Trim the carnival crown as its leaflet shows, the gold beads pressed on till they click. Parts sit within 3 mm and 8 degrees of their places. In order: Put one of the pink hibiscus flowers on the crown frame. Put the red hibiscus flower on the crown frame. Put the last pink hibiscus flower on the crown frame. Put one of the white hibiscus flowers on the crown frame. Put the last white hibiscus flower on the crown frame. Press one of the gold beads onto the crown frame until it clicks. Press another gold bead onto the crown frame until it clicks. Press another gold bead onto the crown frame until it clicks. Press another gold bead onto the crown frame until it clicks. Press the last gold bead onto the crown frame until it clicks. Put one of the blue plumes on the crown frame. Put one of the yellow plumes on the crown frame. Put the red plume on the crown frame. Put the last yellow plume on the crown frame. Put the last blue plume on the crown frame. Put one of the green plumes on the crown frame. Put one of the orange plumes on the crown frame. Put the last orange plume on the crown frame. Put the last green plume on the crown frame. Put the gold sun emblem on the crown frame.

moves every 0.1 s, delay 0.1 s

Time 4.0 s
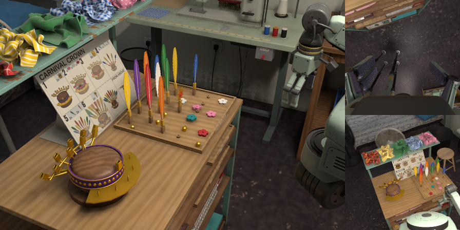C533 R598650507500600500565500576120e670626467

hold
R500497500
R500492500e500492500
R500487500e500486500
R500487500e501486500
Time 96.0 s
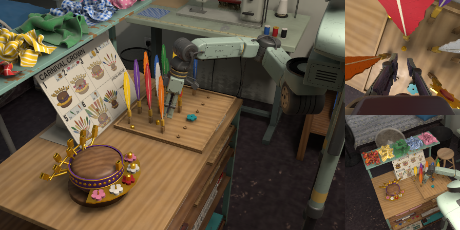C533 R495699562474596488502513599024e592656606

R488500501
hold
hold
hold
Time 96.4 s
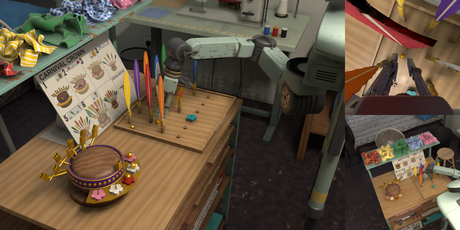C533 R492699562474596489502512599024e589656605

hold
R498508499
R496517497
R495520497
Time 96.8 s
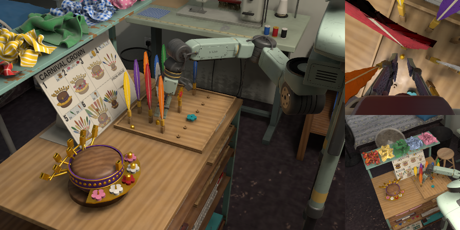C533 R491702561474596489502512599024e589657605

R495516498
R497509499
hold
hold
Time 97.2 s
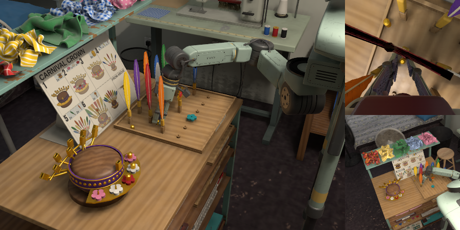C533 R490707561474596489502512599024e587659605

R500500500
R500500500500500500487
hold
hold
hold
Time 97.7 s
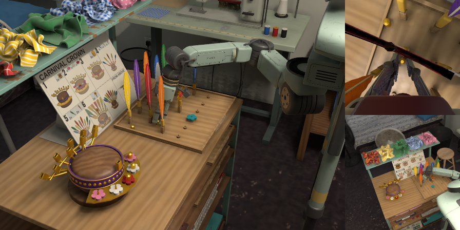C533 R490707561474596489502512599015e587659605

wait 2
R500500500500500500496
R500500500500500500505
R500499500
R501495500
R502489500
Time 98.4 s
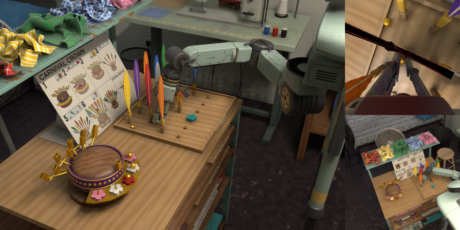C533 R490707561474596489502512599014e588659605

R508485502499500500500
R515482502498500500500
R524477499496501500500e521497503
R530472495495501499500e524496503
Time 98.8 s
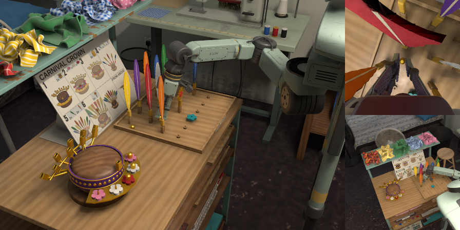C533 R494700561474596487502514599014e593657606

R528472486496502499500e517494502
R521475476497502499500
R511482464498502499500
R503485456499503499500
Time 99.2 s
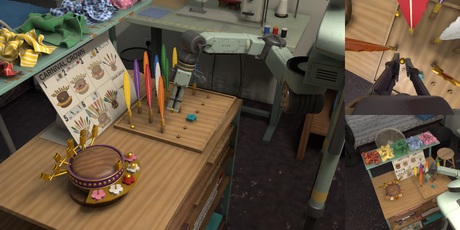C533 R505689554474595483505519598014e597653606

R496488450500504499500
R491490448501504500500
R487492447502503500500
R484494446502503500500
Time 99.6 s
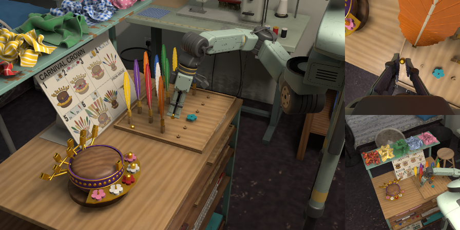C533 R503684533473595486511518598010e580643602

R484495450501503500500
R490497470500502501500
hold
hold
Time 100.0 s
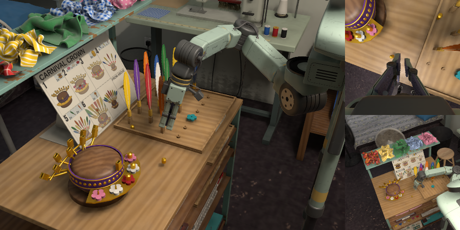C533 R498682517473596489514515598010e566638596

R500500500500500500500
hold
hold
hold
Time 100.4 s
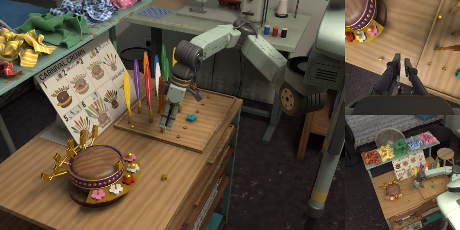C533 R498682517473596489514515598010e566638596

hold
hold
hold
hold
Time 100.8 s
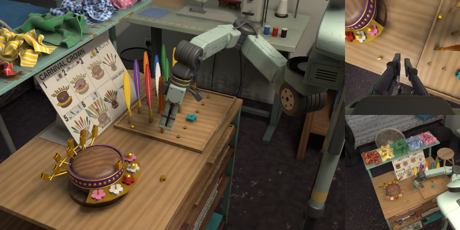C533 R498682517473596489514516598010e566638596

hold
hold
hold
R500501498498507499514
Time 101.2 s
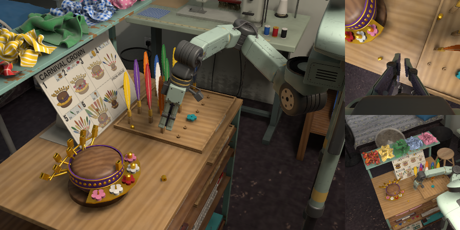C533 R498682517473596489514516598010e566638596

R500502496496515497500
R500504494494525495500
R499505493492532494500
R499506491491537494500
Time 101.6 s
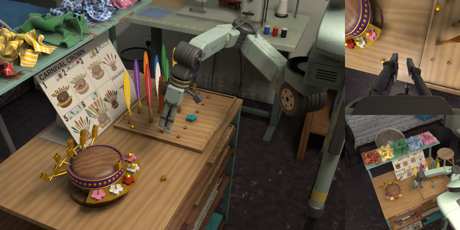C533 R498683515475596489540520590024e564635595

R499506490491538493500
R500506490491539493500
R499507491491540493500
R499507490491541494500
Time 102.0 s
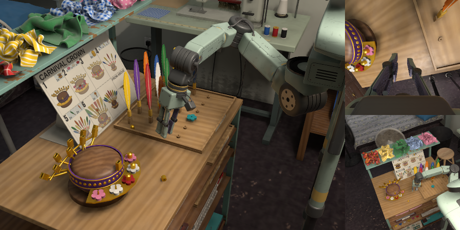C533 R497686511479597490582524552024e560632592

R499506491492540494500
R499506490493540493500
R499506490493540493500
R500506490493541494500
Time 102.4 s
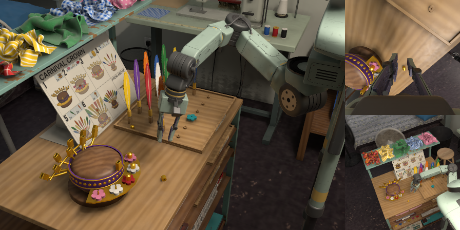C533 R497689507483598491598517496024e556628588

R500506491494542494500
R499506490494542494500
R499506490494541494500
R499506491495541494500e488507494
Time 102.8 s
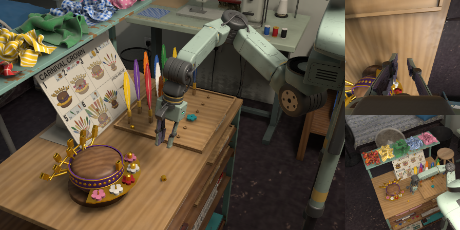C533 R496691503486599492580506440024e553624584

R499506490495541494500e486512494
R499507490495541494500e488505492
R499507490496541494500
R500506490497540494500
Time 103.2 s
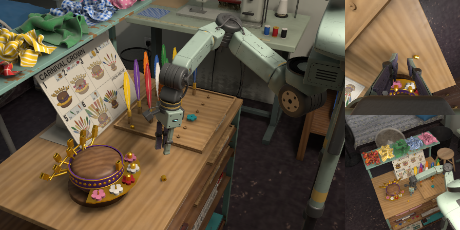C533 R496694499490599492533496406024e548626581

R500506491497541494500e488507492
R499506491497542495500e488512494
R499506491498541495500
R499506490499540495500
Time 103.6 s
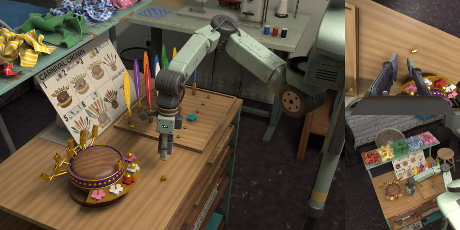C533 R496697495494600493474491404024e543628577

R499506490499541495500
R499506490499542495500e491499490
R499506491499541495500e490510494
R499506491499539495500e490509493
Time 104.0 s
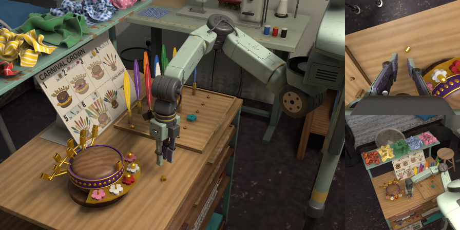C533 R496699491498600494424494435024e539627573

R500505492500535495500e492501491
R500504493500528497500
R500503496500519498500
R500502498500510499500
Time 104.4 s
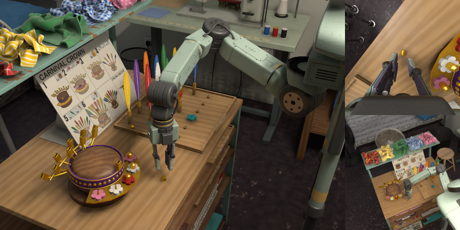C533 R495701488501600494403499475024e537627570

hold
hold
R500500500500500500500
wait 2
R500509500
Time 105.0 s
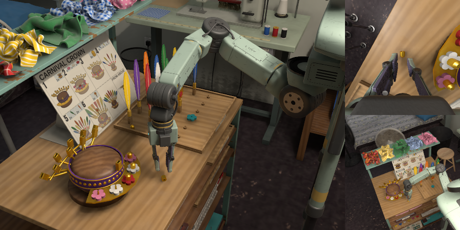C533 R495702487501600494402500481024e537627570

R500519499
R500523499
R500519499500499500500
R501511500
